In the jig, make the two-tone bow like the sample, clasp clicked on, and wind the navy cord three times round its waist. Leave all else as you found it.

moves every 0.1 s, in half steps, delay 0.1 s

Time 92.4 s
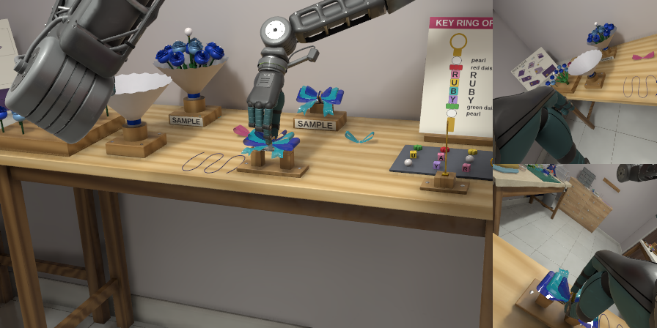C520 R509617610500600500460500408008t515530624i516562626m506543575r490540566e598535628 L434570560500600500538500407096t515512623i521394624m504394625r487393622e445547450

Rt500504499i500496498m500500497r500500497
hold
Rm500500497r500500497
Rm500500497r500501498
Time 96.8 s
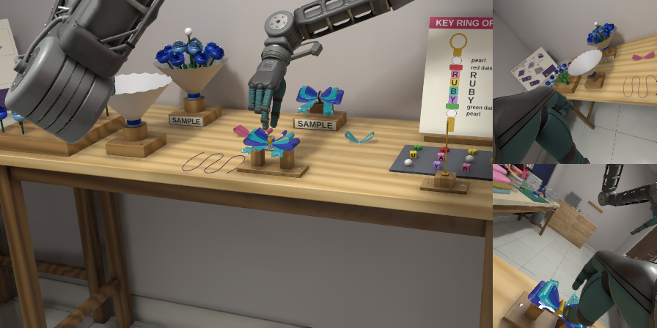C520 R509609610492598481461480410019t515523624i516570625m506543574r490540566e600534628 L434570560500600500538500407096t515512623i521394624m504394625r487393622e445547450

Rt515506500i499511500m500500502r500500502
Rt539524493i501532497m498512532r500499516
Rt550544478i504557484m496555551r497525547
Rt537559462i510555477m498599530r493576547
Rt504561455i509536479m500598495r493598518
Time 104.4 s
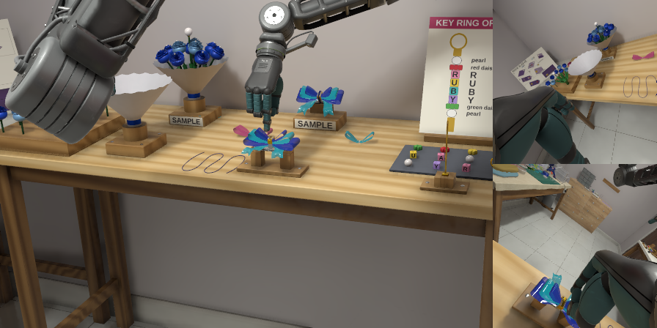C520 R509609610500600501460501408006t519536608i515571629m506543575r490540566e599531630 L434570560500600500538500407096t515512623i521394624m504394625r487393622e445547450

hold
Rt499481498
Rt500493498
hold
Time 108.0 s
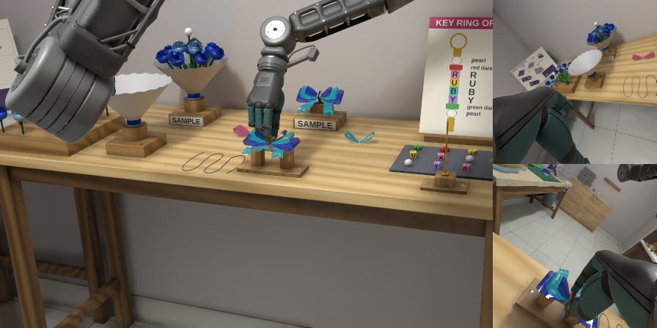C520 R509616610500600501460501408008t515530625i515562626m506543574r490540566e598534628 L434570560500600500538500407096t515512623i521394624m504394625r487393622e445547450

Rt500507499i501494499
Rm500500497r500500497
hold
hold
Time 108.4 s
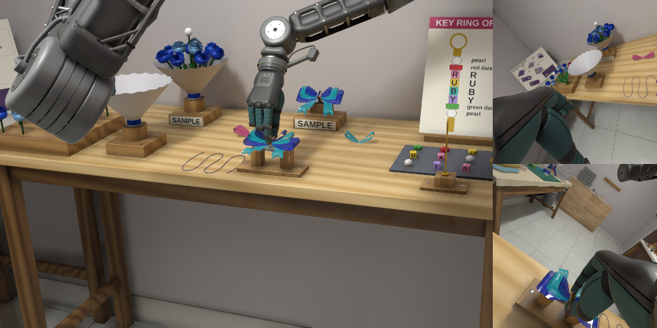C520 R509616610500600501460501408007t515531625i515562626m506544570r490540562e598534628 L434570560500600500538500407096t515512623i521394624m504394625r487393622e445547450

R500498500m500500498r500501499
R500496500
R500494502
R500494502
hold
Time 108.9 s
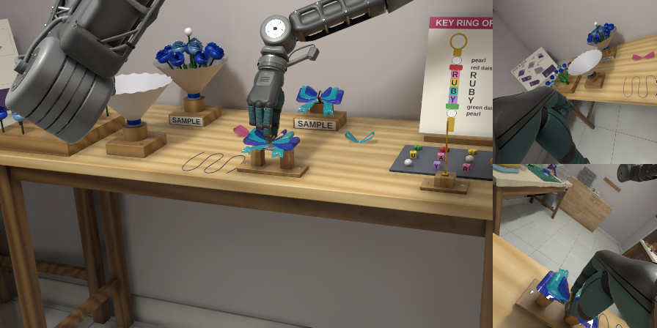C520 R509616610500600501460501408007t515531625i515562626m506544568r490541561e598534628 L434570560500600500538500407096t515512623i521394624m504394625r487393622e445547450

R500498500
hold
hold
R500498500
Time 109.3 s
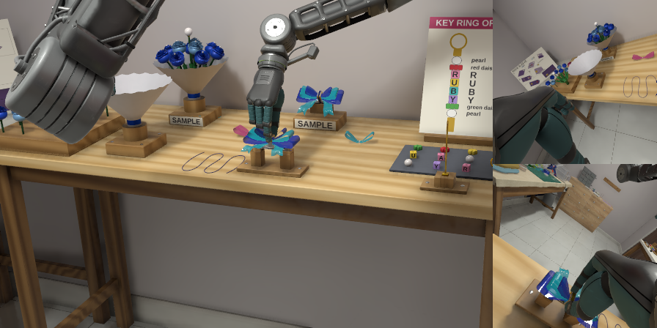C520 R509615610500600501460501408007t515531625i515562626m506544568r490541561e598534629 L434570560500600500538500407096t515512623i521394624m504394625r487393622e445547450

R500496500
R500500500
R500504500
R500506500
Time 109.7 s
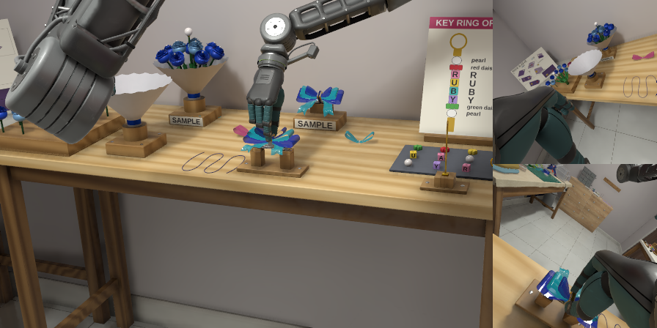C520 R509615610500600501460501408007t515531625i515562626m506544568r490541561e598534629 L434570560500600500538500407096t515512623i521394624m504394625r487393622e445547450

R500506500
hold
hold
hold
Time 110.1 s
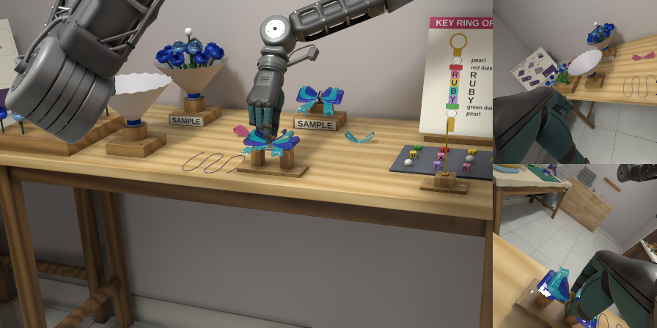C520 R509616610500600501460501408007t515531625i515562626m506544568r490541561e598534628 L434570560500600500538500407096t515512623i521394624m504394625r487393622e445547450

Rt500503499i500497499
Rt500499500i500499500
Rt500498500i500502500
Rt500496500i500504500
Rt500491499i500510499m500500502r500500501
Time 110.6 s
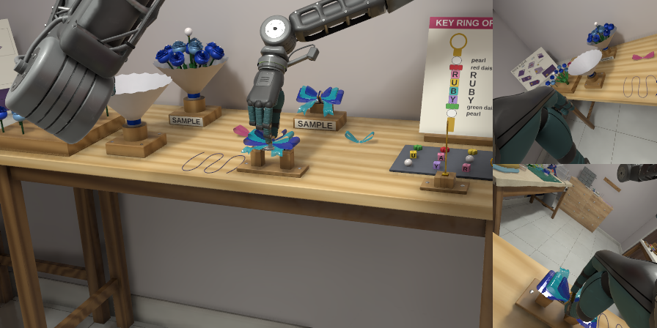C520 R509616610500600501460501408009t515529625i515563626m506544568r490541561e598534628 L434570560500600500538500407096t515512623i521394624m504394625r487393622e445547450

Rt500493499i499508499m500499503r500499503
Rt500496500i499505500m500499503r500499504
Rm500500503
Rt500501500i500499500r500500502
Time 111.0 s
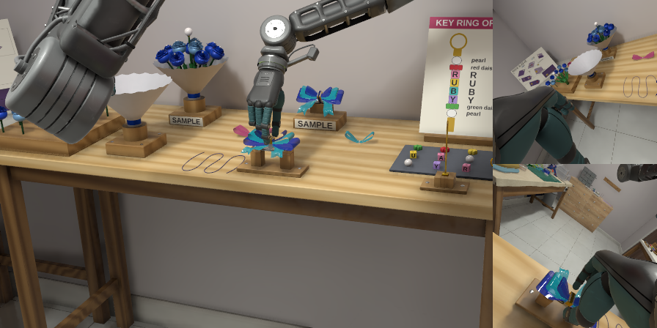C520 R509616610500600501460501408020t515522624i515572626m506543571r490540564e598534628 L434570560500600500538500407096t515512623i521394624m504394625r487393622e445547450

Rm500500502
Rm500501502r500500501
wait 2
R500472498
R498440498500504502500
R496416497497522504500e533456517
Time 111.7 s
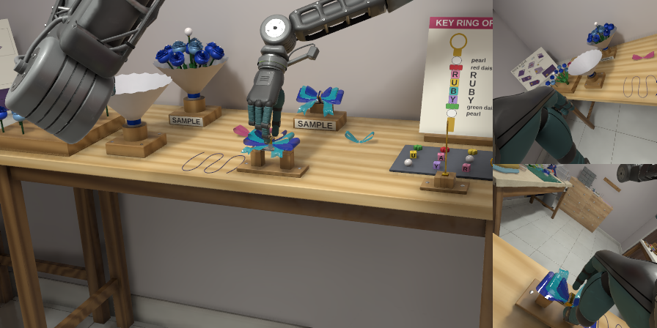C520 R509614610500600501460501408019t515523624i515571625m506544574r490540566e598533629 L434570560500600500538500407096t515512623i521394624m504394625r487393622e445547450

R493408495493542503500
R483406505493554505500
R472412519495556507500
R460418539495556507500
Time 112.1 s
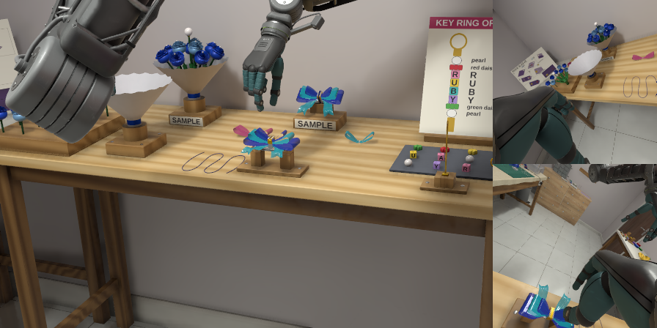C520 R507595609497600498438497422019t515523624i515571625m506544574r490540566e607524632 L434570560500600500537500407096t515512623i521394624m504394625r487393622e445547450

R451422549495558507500
R446424554495558507500
R446426556496558507500
R446426554496556507500
